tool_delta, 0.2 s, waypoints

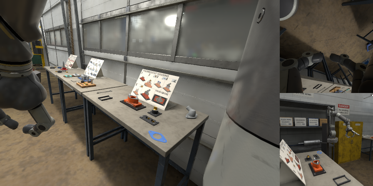R -303 223 290, -28 94 19, -96 -29 0, 16, tips 0 -21 158, 30 125 157, 0 19 160, -30 122 159. Base. Camera 435, 3 31 95, 100 -8 0

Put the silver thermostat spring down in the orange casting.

R499501501500500500499t500500500i500500500m500500501r500504496 B545497430
